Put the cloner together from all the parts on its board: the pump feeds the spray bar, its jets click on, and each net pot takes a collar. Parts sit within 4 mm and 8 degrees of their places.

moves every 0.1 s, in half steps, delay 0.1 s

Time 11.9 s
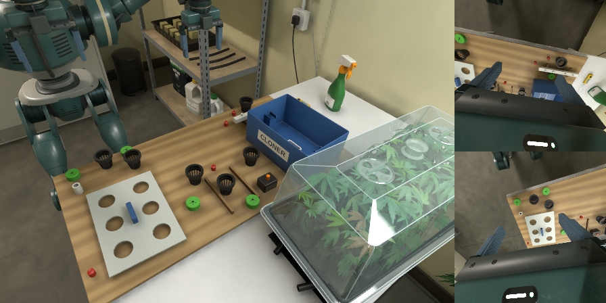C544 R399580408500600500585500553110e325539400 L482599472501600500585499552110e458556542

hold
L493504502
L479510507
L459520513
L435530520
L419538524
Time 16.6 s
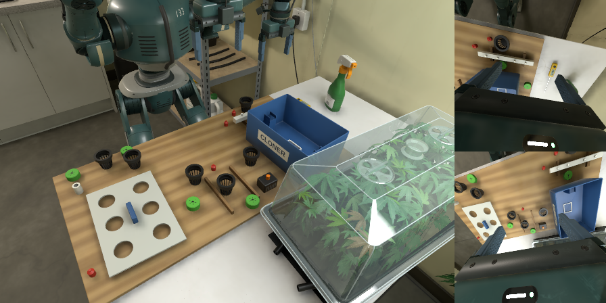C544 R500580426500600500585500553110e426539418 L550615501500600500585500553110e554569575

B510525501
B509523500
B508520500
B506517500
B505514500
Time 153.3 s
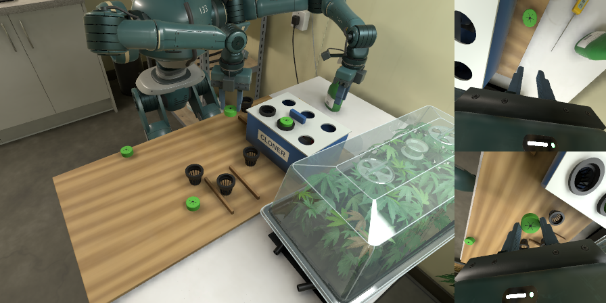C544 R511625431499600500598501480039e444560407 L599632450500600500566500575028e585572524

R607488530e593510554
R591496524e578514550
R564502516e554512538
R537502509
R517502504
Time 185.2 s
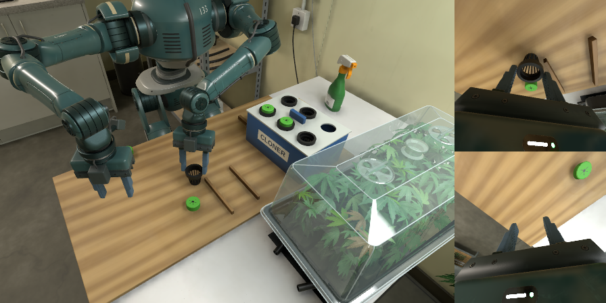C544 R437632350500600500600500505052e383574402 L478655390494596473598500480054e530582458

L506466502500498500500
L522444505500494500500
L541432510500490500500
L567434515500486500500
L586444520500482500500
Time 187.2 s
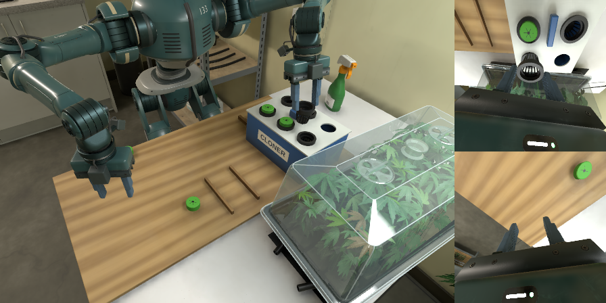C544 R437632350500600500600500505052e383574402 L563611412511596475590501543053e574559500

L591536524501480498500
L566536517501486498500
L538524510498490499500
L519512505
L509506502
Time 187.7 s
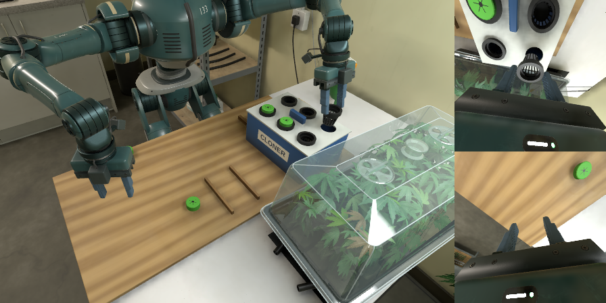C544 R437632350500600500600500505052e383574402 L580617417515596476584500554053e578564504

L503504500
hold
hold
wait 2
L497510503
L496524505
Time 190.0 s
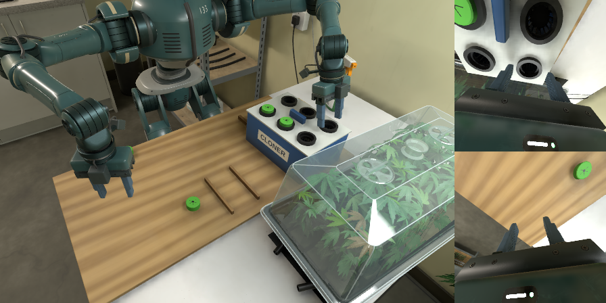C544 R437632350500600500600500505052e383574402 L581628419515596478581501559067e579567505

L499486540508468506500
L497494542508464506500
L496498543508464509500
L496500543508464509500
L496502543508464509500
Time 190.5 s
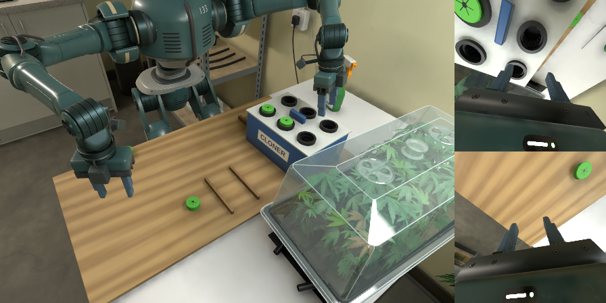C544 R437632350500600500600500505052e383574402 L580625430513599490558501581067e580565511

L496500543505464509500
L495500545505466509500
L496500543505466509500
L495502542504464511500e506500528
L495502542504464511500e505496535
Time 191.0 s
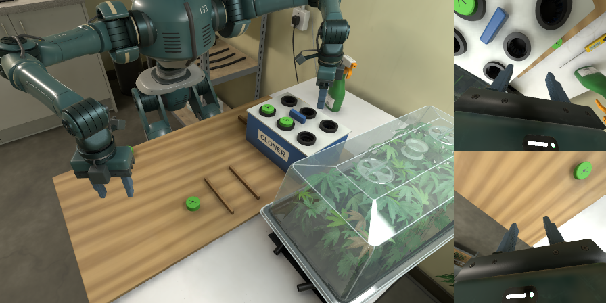C544 R437632350500600500600500505052e383574402 L579625441507600497533500595067e582565516

L495502542503464512500
L495502542501466511500
L496504540501466511500
L494510539501464511500
L494516539500464510500
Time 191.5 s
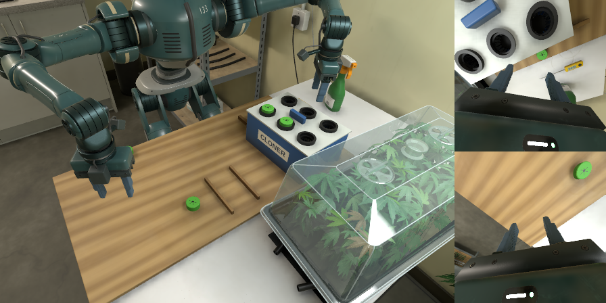C544 R437632350500600500600500505052e383574402 L578626452496600500501500600067e584566526

L494528536500468510500
L495544532498472509500
L496568525499478507500
L498588519499486504500
L498586512499492504500e503522503
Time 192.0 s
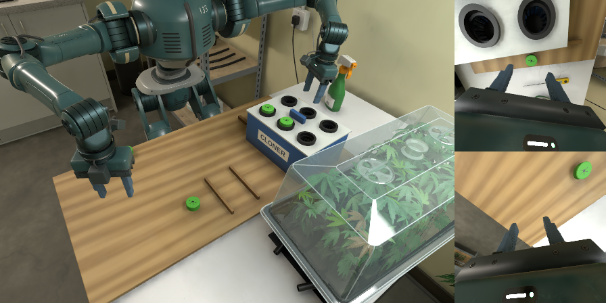C544 R437632350500600500600500505052e383574402 L577636460488599497473500596067e585572536

L501562506499494502500
L499534502
L499516502
hold
hold
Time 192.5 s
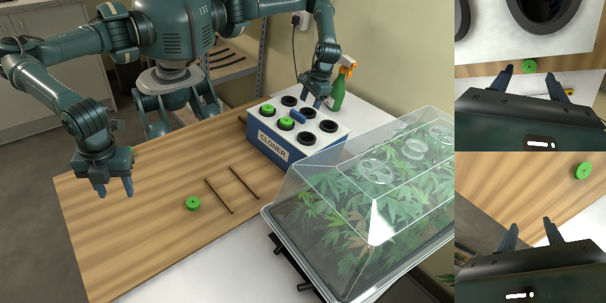C544 R437632350500600500600500505052e383574402 L576650462487599496468500595067e586576537

L500500500
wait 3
L500510500
L500524500
L500548500
L500564500
L500554500
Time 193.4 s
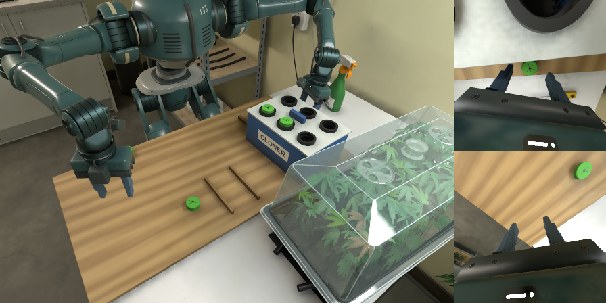C544 R437632350500600500600500505052e383574402 L576657462487599496469500595067e586579534

L500530500
L501510498
L500504500
hold
hold
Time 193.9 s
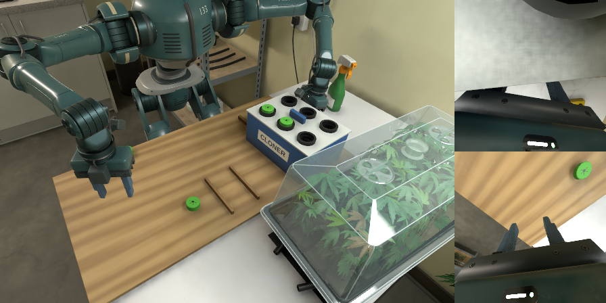C544 R437632350500600500600500505052e383574402 L576663462487599496469500595067e586580533

L500500500500500500469
hold
hold
hold
hold
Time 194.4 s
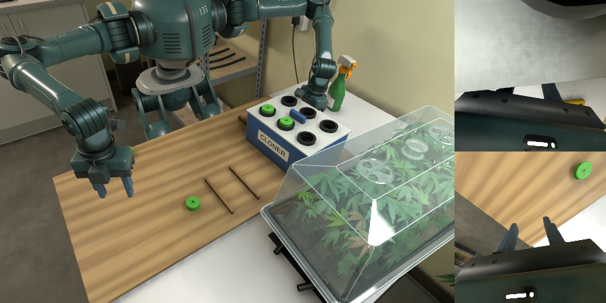C544 R437632350500600500600500505052e383574402 L576663462487599496469500595041e586580533

hold
L500496500
L500480500
L501460498
L501428498
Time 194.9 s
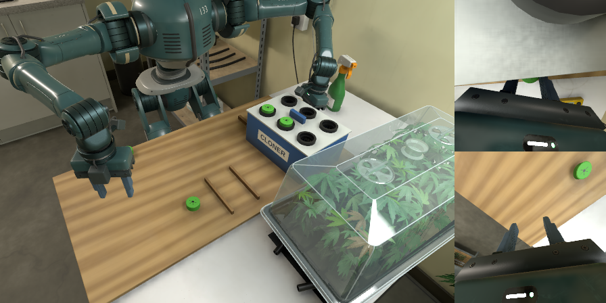C544 R437632350500600500600500505052e383574402 L576659462487599496469500595039e586579535

L501402496e496470517
L501388493e494462513
L502388488e493460505
L503398480
L503412464
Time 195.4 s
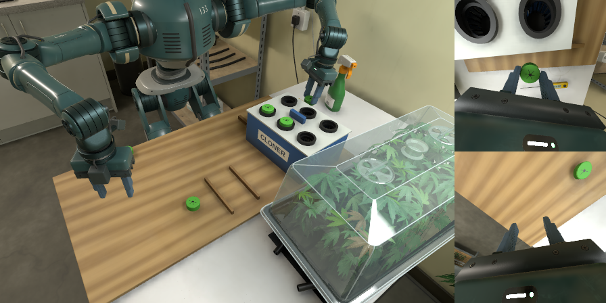C544 R437632350500600500600500505052e383574402 L577632459487599495469500595039e585570537

L506440438
L509464409
L510484392
L511494388
L512502386e466496386
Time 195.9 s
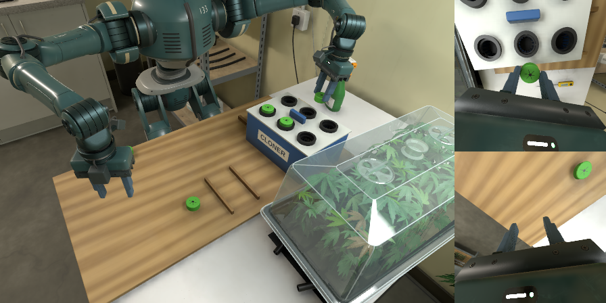C544 R437632350500600500600500505052e383574402 L579622440486599496469499595039e583566519

L511504391
L508504417
L507506447
L506502474
L503502487
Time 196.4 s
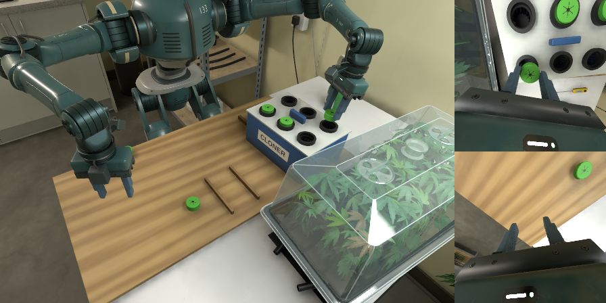C544 R437632350500600500600500505052e383574402 L581623418486599496469499595039e573567493

hold
hold
L500500500
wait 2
L500508500
L499518502
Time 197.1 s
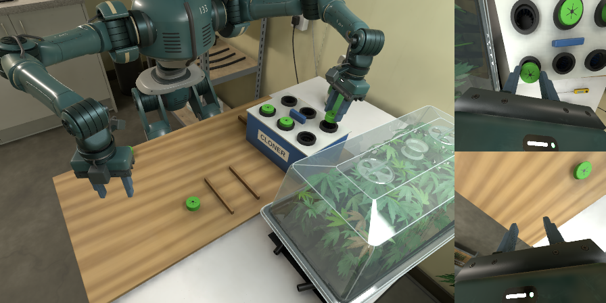C544 R437632350500600500600500505052e383574402 L581623417487599496469500595039e573567493

L500522503
L500522503
L500520500
L500520500
L500518500
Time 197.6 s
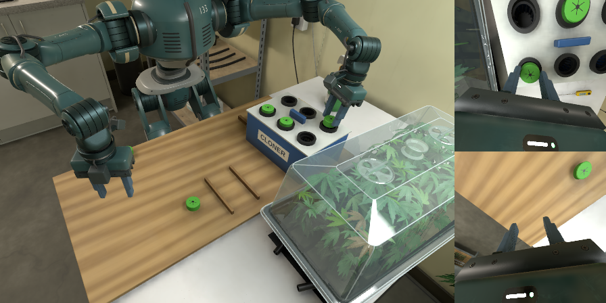C544 R437632350500600500600500505052e383574402 L581628418487599496469500595039e574570493

L500514500
L500508500
hold
hold
L500502500500500500515
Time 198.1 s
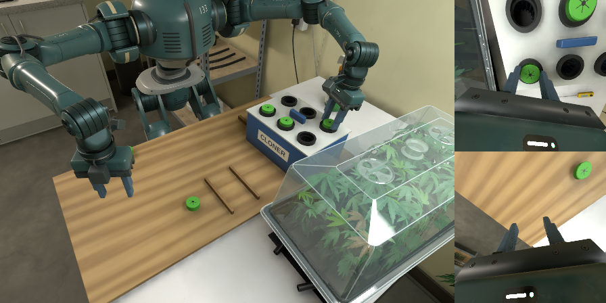C544 R437632350500600500600500505052e383574402 L581631418487599496469500595039e574571493

hold
hold
hold
L499490502
L497472503500502500500
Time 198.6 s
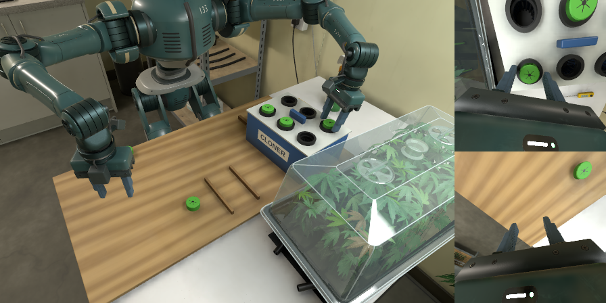C544 R437632350500600500600500505052e383574402 L581631418487599496469500595054e574571493

L487460513501506496500
L472460531503514493500
L456468549503522490500
L443482562503528487500e515464555
L435492571504532483500e512466556
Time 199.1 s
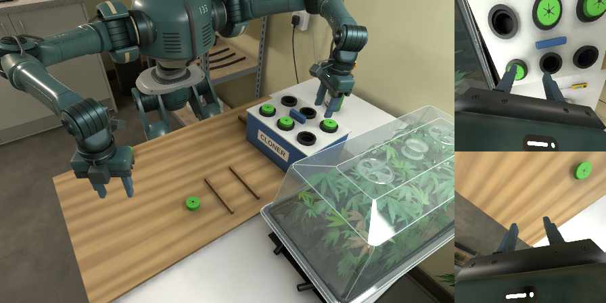C544 R437632350500600500600500505052e383574402 L574622425493600498480500598054e576565499

L431496573502534481500e510472552
L432498571501536483500e508476547
L432500571501536483500
L432504571499534482500
L431508570498534483500
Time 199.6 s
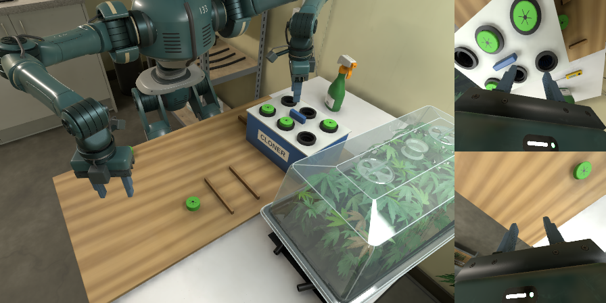C544 R437632350500600500600500505052e383574402 L556622444510600499512500599054e578558513

L432514569497534485500
L432524569497534485500e497486510
L438538561496530486500e494488498
L451554548496524489500e497502482
L468576531498516493500
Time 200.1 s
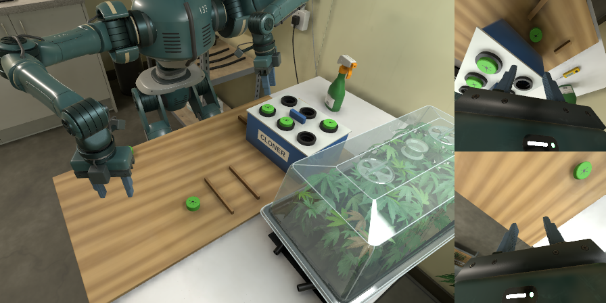C544 R437632350500600500600500505052e383574402 L537630462524596489541500591054e578555516

L485596516500508497500
L493590505
L499564502
L500536500
L500518500
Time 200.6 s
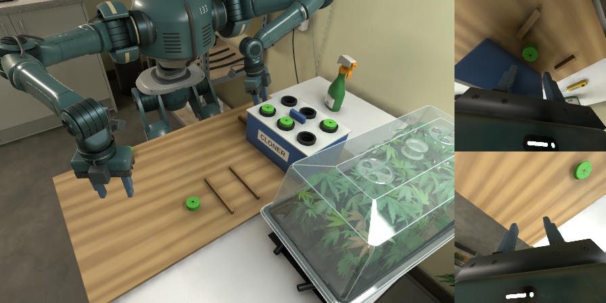C544 R437632350500600500600500505052e383574402 L535649464525596488544500590054e579563507

hold
L500502500
hold
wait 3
L494510498
L490524497e492508475
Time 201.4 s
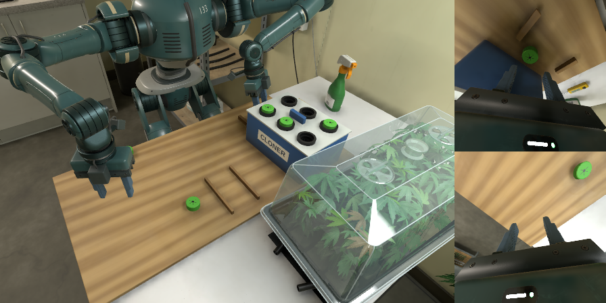C544 R437632350500600500600500505052e383574402 L535650464525596488544500590054e579565507

L491548498e492522468
L496562499
L499552502
L500530500
L500512500
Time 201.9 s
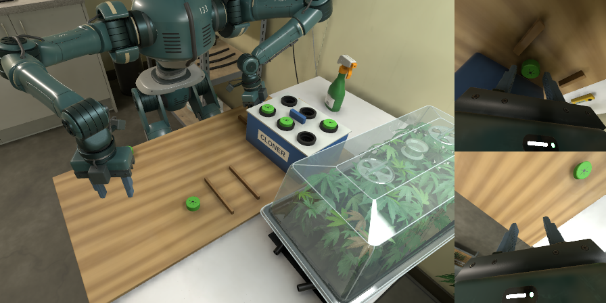C544 R437632350500600500600500505052e383574402 L534662464525596488544500590054e578571500

hold
hold
L500500500498502499483
hold
L500500500500500500500
hold
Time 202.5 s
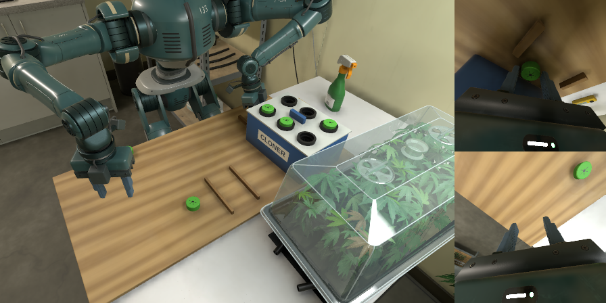C544 R437632350500600500600500505052e383574402 L534663464525596487545500589040e578572499

L500496500
L500484500
L500466500
L500438500
L500414500
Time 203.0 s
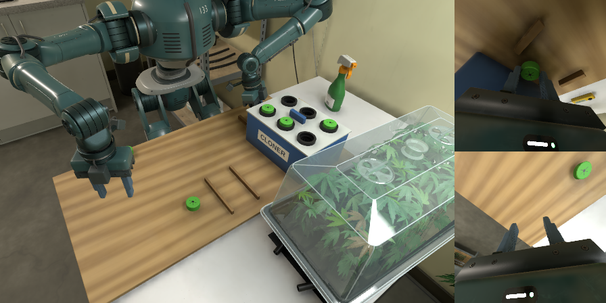C544 R437632350500600500600500505052e383574402 L534658464525596488545500589039e578568502

L500400500e496438540
L501398498e493438543
L502400494
L506406487
L514422467
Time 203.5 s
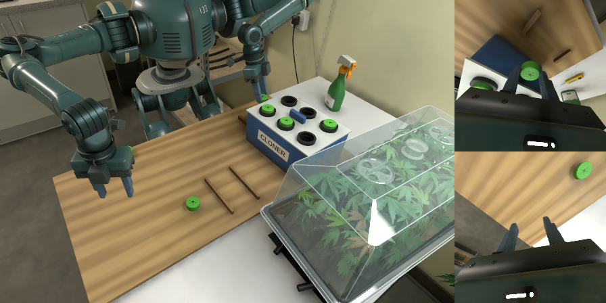C544 R437632350500600500600500505052e383574402 L534632463525596487545500589039e577554513

L523442446
L530462424e488490477
L537474409e485494465
L539484403e485500457
L539492403500500500500e483506451
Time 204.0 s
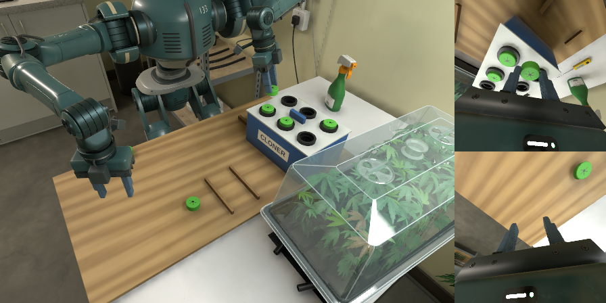C544 R437632350500600500600500505052e383574402 L541619445525596487545500589039e574551508

L541498402
L541500402
L541502402
L539506403
L538514405
